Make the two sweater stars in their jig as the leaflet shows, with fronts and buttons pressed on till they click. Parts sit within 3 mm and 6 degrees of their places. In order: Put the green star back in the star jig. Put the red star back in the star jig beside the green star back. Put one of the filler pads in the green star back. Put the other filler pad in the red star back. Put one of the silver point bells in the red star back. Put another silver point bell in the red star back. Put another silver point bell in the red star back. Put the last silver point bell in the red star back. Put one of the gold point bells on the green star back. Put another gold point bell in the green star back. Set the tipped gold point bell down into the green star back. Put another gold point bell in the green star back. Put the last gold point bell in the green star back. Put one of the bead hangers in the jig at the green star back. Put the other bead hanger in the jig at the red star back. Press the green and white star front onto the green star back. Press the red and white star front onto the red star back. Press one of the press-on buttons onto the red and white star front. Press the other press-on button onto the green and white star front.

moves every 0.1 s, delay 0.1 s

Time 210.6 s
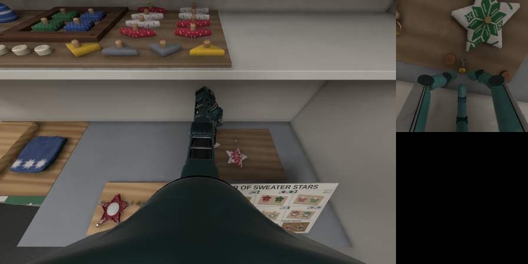C556 R522669379500600500405500531024t500480652i518510653m482510653e502604319

R500505500
hold
hold
hold
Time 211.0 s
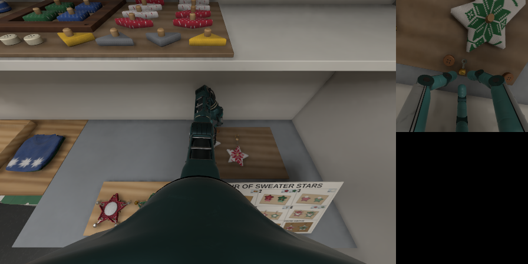C556 R522668379500600500405500531024t500480652i518510653m482510653e502604319

R500501500
Ri499499500m501499500
R500504499t500502500i497498499m503498499
R500509497500502500500t500500501i499500500m501500500
R499512497t500501500i498499499m502499499
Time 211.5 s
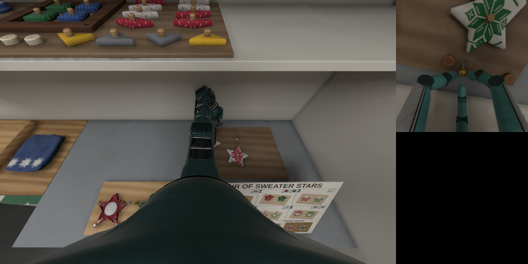C556 R522669379500600500405500531021t500481652i517510652m484509652e502604319

R500511498500501500500i500500501m499500500
R500509499
R500508499
R500505500
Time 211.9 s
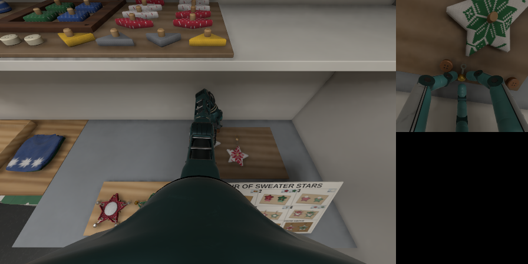C556 R522674378500600500405500532021t500481652i517510653m484509652e502604319

R500503500i500500499
R500502500
hold
hold
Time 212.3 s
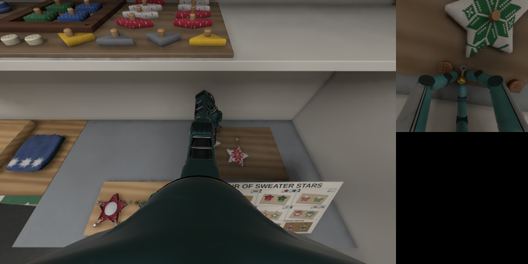C556 R522675378500600500405500532021t500481652i516509652m484509652e502603319

Rt500503500i497498500m503499500
Rt500504500m503498500
Ri497498500
Rt500504500i496498500m504498500
Rt500499500i499499500m499500500
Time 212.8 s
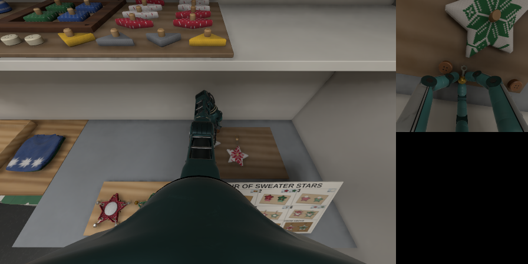C556 R522674378500600500405500532015t500485653i513508653m486508653e502603319

Rt500502499i497498498m504498498
Rt500506497i493496496m508496496
Rt500509496i490494494m511494494
Ri491495495
hold
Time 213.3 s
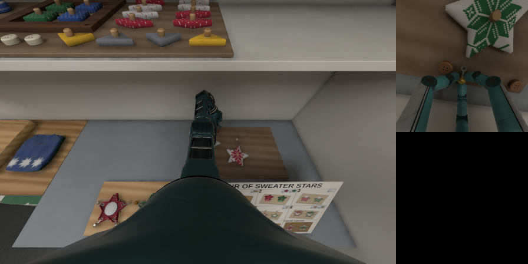C556 R522675378500600500405500532012t500485652i512507651m487507651e502603319

Rm509495496
hold
hold
R500500500
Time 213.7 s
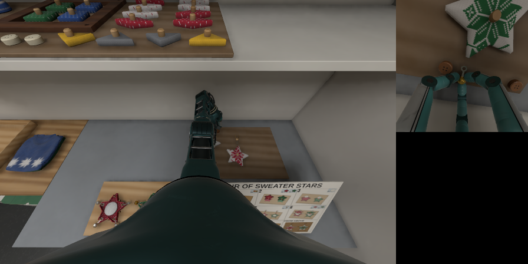C556 R522675378500600500405500532012t500485652i512507651m488507652e502603319

R500496500e500496500
R500490500e500489500
R500483500e500482500
R500477500e500479500
R500473500e500481499
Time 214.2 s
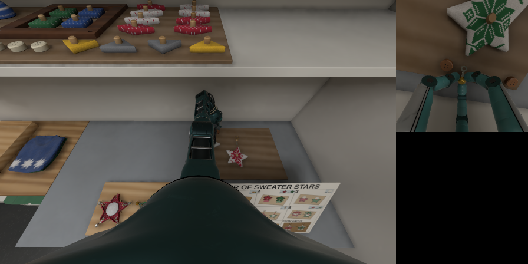C556 R522675378500600500405500532012t500485652i512507651m488507652e502602319

R500474500e500483498
R500478500e500482499
R500481500t500506497i494495497m506496496e500480500
R500481500t500505498i496496498m504497498e500480500
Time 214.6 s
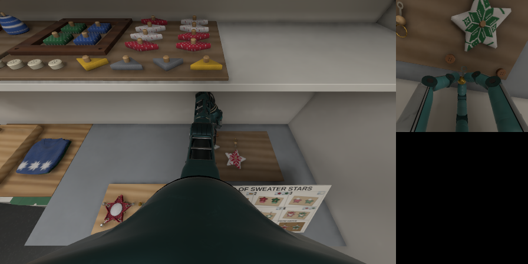C556 R522673378500600500405500532011t500485652i512507651m488507652e502603319

R500481499i496496498m504497498e500480500
R500479499i495496498m504496498e500479500
R500479500i495496497m505496497e500478500
R500480500i495496497m505496497e500478500
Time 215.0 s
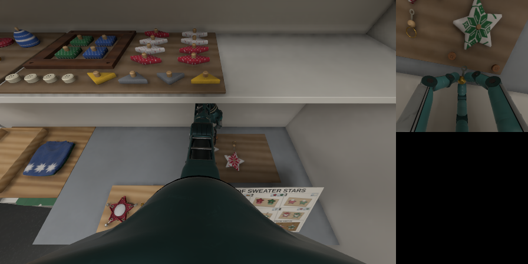C556 R522673378500600500405500532013t500485652i512507652m487507652e502603319

R500479500i495496497m505495496e500479500
R500479500t500506497i495496497m506495496e500480500
R500480500i495495497m506495496e500480500
R500482500i495495497m506495497e500479500
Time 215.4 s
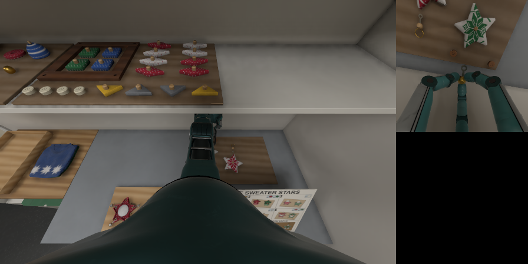C556 R522673378500600500405500532013t500485652i512507652m487508652e502603319

R500486500i495495497m506495496e500477502
R500492500i495495497m507494496e500483502
Ri494495497m507494496
Rt500507497i494495497m507494496
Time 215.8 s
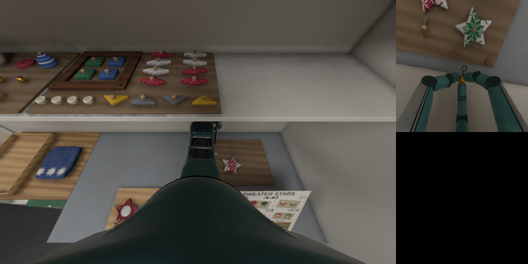C556 R522675378500600500405500532013t500485652i512507652m487508651e502603319

Ri494495497m507494496
Ri494494496m507494496
Ri494494496m507494496
R499499499t500506497i495495497m506494497
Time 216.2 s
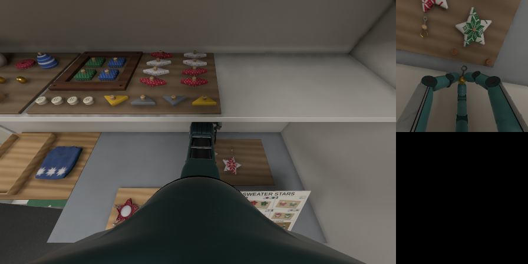C556 R522675378500600500405500532013t500485652i512507651m487508651e502603319

R499499498500499500500i496495497m506495497
R496499494500498500500t500505498i496496498m505495497
R492498489500496500500i497496498m505495497
R487497481500493500500i497496498m505495497
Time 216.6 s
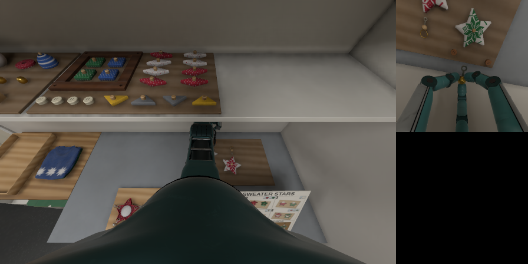C556 R520674375500600500404500529013t500485652i512507652m487508652e501610315

R482497473500490500500i497496498m504495498
R477498465500487500500i497496498m504495498
R472499458500483500500i497496499m504496498
R468499452499479500500i497496498m504495497
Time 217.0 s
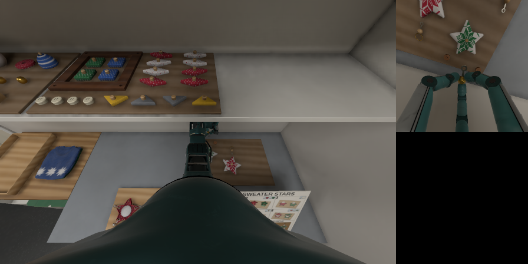C556 R511673361500600501401500511013t500485652i513507652m487508652e496628298

R467499449499476500500i497496498m504495497
R466500449499475500500i497496498m504496498
R465500448499473500500i497496498m504496498
R465500447499472501500i497496498m504496498
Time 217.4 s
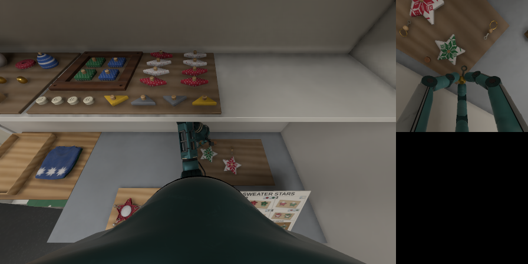C556 R498673342500600500402501479013t500485652i513507652m487508652e492641276

R465500447499471501500i498497498m504495497
R465501448499470500500i498497499m504495498
R464501448499470500500i498497499m504495498
R464501448499470501500i497496499m503496498
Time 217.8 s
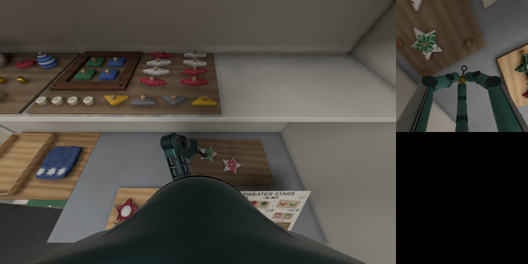C556 R483673320501600500420501440013t500485652i513507652m487508652e493647254

R465501448499469501500i497496498m504496498
R465502448499469501500i497496498m504496498
R465504449499470501500i497496498m504495498
R464506449499470501500i498496498m504495497
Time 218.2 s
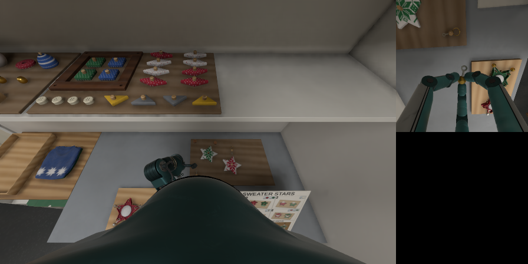C556 R468673298501600500454501411013t500485652i513507652m487508652e502647241

R464508449499470501500i498497498m504495497
R465510449499471501500i498496498m504495497
R465512450499472501500t500504498i497496498m503496498
R465516450499473501500i497496499m503496498
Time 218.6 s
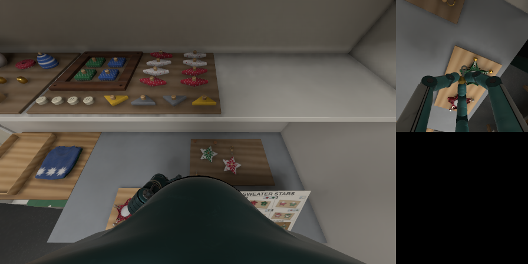C556 R452677274501600501501501400013t500485652i513507652m487508652e510647242

R465522450498473501500t500505498i497496499m503496498
R467528452498475501500i498496499m503495498
R470536458498477501500i498496498m503495498
R476542466499479501500i497496498m504495498
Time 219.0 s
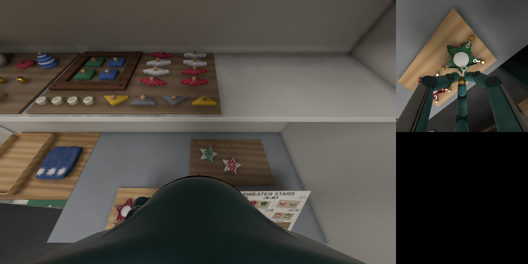C556 R438688254501600501537501407013t500485652i513507652m487508652e508647246

R485544477499483501500i497496498m504495498
R491539487499487501500i498496498m504495498
R496527495499493501500i498496498m504495497
R498514498i498496498m504495497
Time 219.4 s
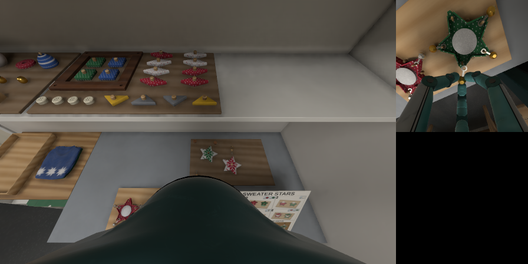C556 R434703248501600501554500416013t500485652i513507652m487508652e507647246

R500506500i498496498m503495497
Ri498496499m503495498
Ri498496499m503495498
Ri498496499m503495498
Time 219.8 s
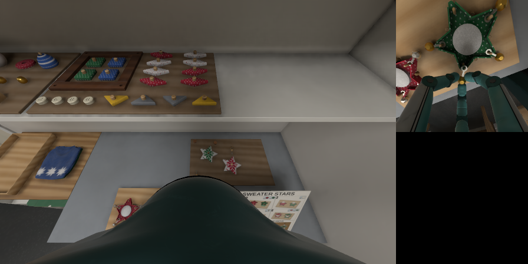C556 R434705248500600500554500416013t500485652i513507652m486508652e508647246

Ri497496498m504495498
Ri497496498m503495498
Ri497496498m503495498
Ri498496499m503495498
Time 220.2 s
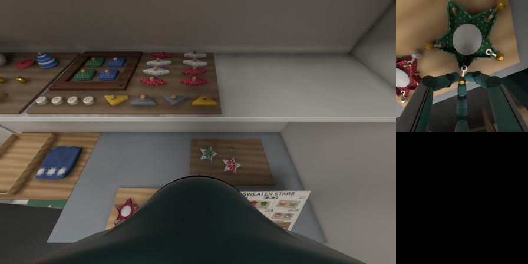C556 R434705248500600500554500416013t500485652i513507652m486508652e508647246

Ri498496499m504495498
R499501500499499500500i497496498m503495498
R499504501i497496498m503495498
R499507501i497496498m503495498
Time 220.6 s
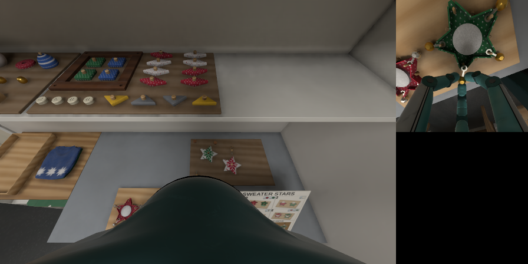C556 R433706248500600499555500416013t500485652i513507652m486508652e508647246

R500510500i498497498m503495498
R500510500i498497498m503495498
R500508500i498497498m503495497
R500505500i498496499m503495498
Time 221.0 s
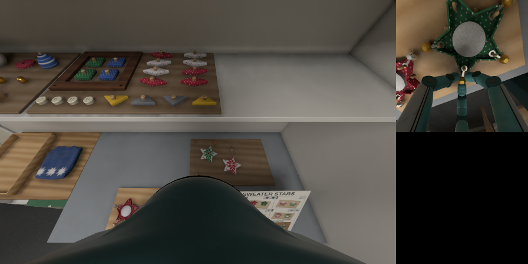C556 R433710248500600499555500416013t500485652i513507652m487508652e508647246

R500503500i497496499m503495498
Ri497496499m503495498
Rt500504498i497496498m504495498
Ri497497498m504495498
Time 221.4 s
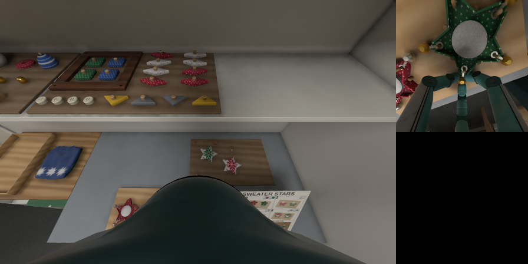C556 R433711248500600499555500416013t500485652i513507652m486508652e507647246

Ri498497498m504495498
Rt500503498i498498499m502497498
Rt500501500i499499500m501499500
Rt500499500i501500500m499500500
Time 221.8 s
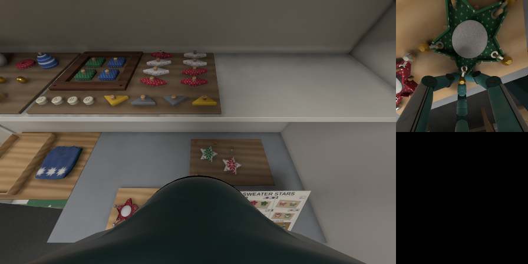C556 R433711248500600499555500416014t500485652i513507652m486508652e508647246

Rt500499500i501501500m499501500
Rt500498500i502501500m498501500
Rt500497500i502501500m498501500
Rt500497500i503502500m497502500
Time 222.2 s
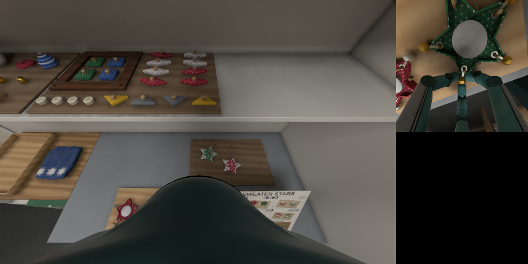C556 R433711248500600499555500416017t500483652i514508652m485509652e508647246

Rm498501500
hold
hold
hold
hold
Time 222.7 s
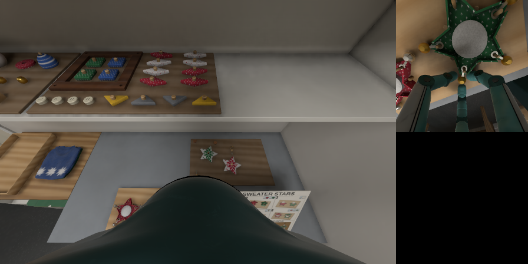C556 R433711248500600499555500416022t500481652i517510652m483510652e508647246

R500499500
R500496500
R501491500t500499500
R502484501500501500500
R506478506500504500500i501501500
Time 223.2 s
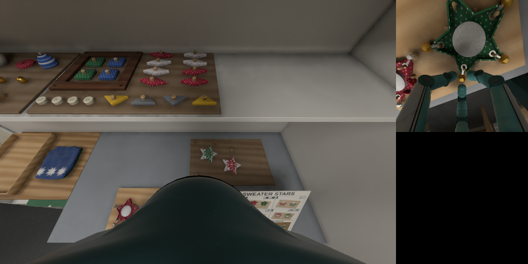C556 R434705248499600499554500416023t500480652i517510652m483510652e508647246

R521479522500512500500
R536483538500520499500m499500500
R543490545500526499500
R545494546500529500500
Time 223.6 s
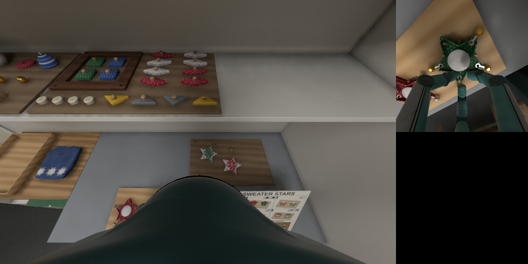C556 R449699263500600499526499403024t500480652i518510652m482510652e518645244

R544497545501531500500
R542499544501532499500
R541500544501533499500
R542501544501533499500
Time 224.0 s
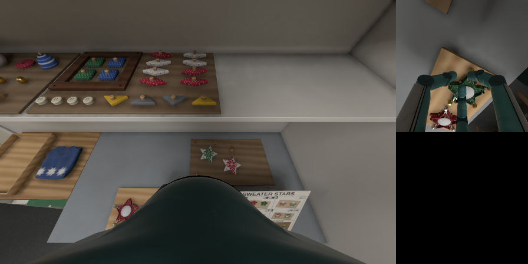C556 R465698280499600499485498401024t500480652i518510652m482510652e521644232

R543502545501532499500
R542503545501531498500
R541505544501529498500
R540507542501527499500
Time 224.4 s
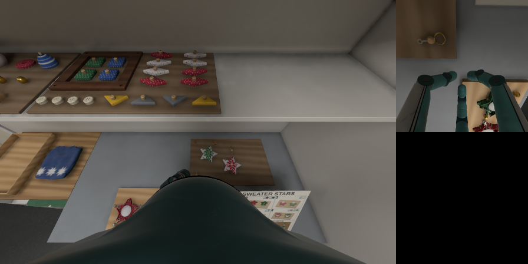C556 R483700298499600499442498418025t500480652i518510652m482510652e508645229

R535509537501522499500
R529511531501517498500
R519513521501512498500
R511512513501507499500
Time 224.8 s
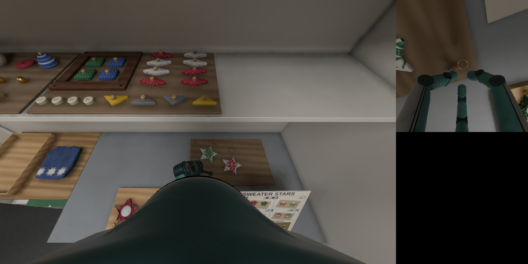C556 R495704311500600499423499436025t500480652i518510652m482510652e500647236

R505508506501504500500
R501504502
hold
hold
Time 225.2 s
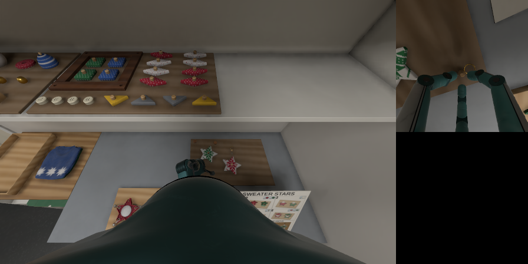C556 R497706312499600500421499439025t500480652i518510652m482510652e500647238

hold
R501507500500501499500
R501513500
R500514500500501500500
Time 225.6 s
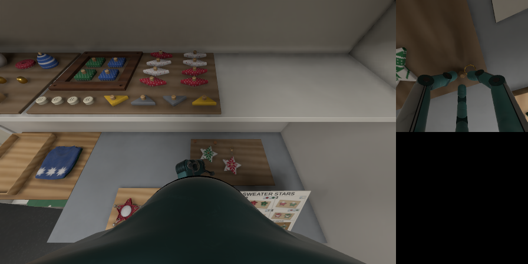C556 R497709312500600500420500440025t500480652i518510652m482510652e500647238

R500511500
R500508500
R500505500
hold
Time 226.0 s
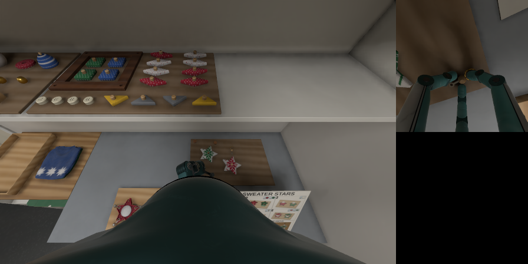C556 R497713312500600500420500440025t500480652i518510652m482510652e500647239

hold
Rt500502500i498499500m502499500
Rt500504500i496498500m504498500
hold
Rt500504500i496498500m504498500
Rt500504500i496498500m504498500
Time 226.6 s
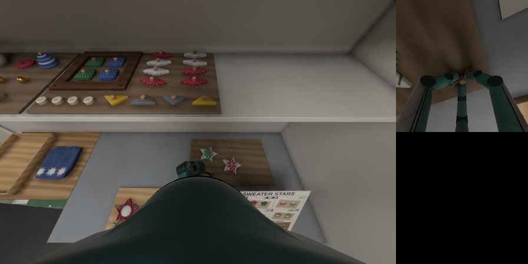C556 R497713312500600500420500440016t500484652i515508652m486508652e500647239

Rt500504500i496498500m504498500
Rt500501499i497498498m503498498
Rt500504497i493496495m507496495
Rt500508495i489494493m511494493
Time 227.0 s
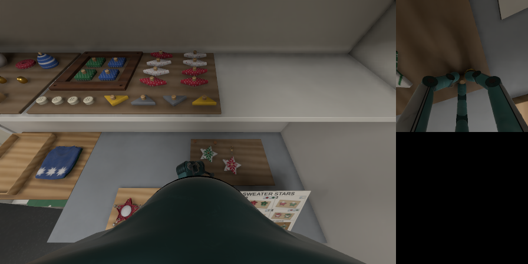C556 R497713312500600500420500440014t500485652i513508652m487508652e500647239

Rt500508496
Ri491495495m509495495
R500497500
R500494500
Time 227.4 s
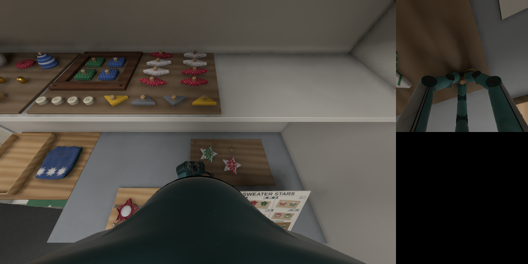C556 R497713312500600500420500440013t500485651i513507651m487507651e500647239

R500491500
R500489500
R500490500
R500493500
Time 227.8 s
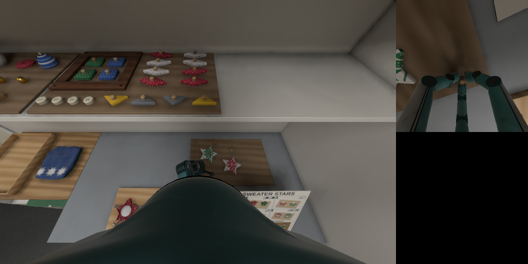C556 R497709312500600500420500440013t500485651i513507651m487507651e500647238

R500496500
hold
hold
hold
R498500500500502501500t500506497i492495496m508495496
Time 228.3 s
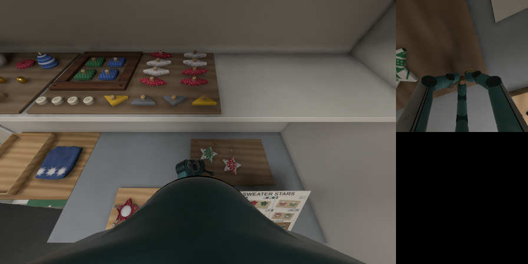C556 R497708312500600500420500440013t500485651i513507651m487507651e500647238

R495499500501506504500t500505498i493496497m507496497
R489498499502513509500i494496497m506496497
R482496497503522513500t500504498i494496497m506496497
R474494496506530517500i495496497m505496497
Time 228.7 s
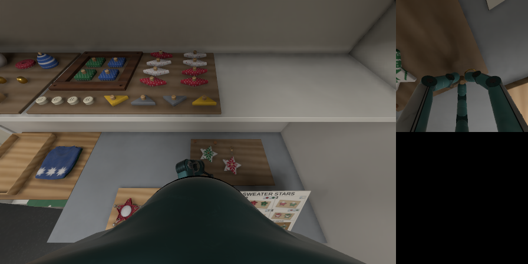C556 R492707312488599504410491457013t500485652i513508652m487507652e500647238

R469494495509534520500
R469494494510536521500i495497498m505497498
R470494493510537521500t500504499
R473495492506538521500
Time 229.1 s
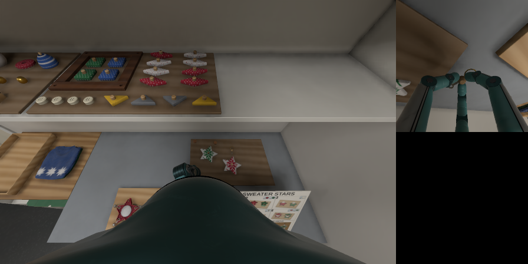C556 R478704310469590530406466503013t500485652i513508652m487507652e503646232

R475497491501539521500
R476498491495540520500
R477499490491540519500
R478499489490540517500
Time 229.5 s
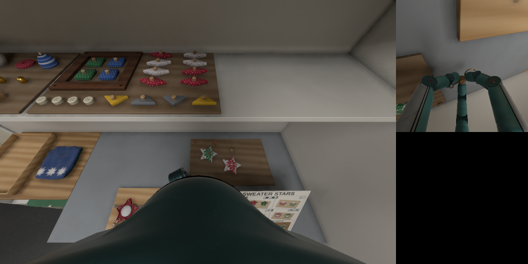C556 R468702306467582547437444554013t500485652i513508652m487507652e505646230

R479500487490539516500
R479500486490539516500
R479501486490539516500
R480500486488540516500
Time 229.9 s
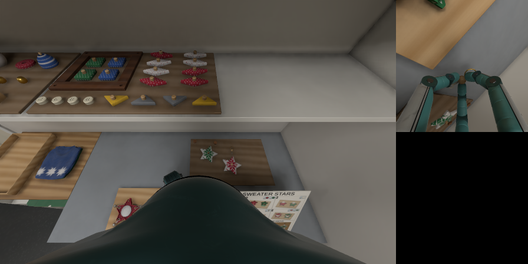C556 R459703301478583552491446583013t500485652i513508652m487507652e507646231

R481498486485540514500
R481495485482539511500
R481494484479538508500
R482495481477537506500
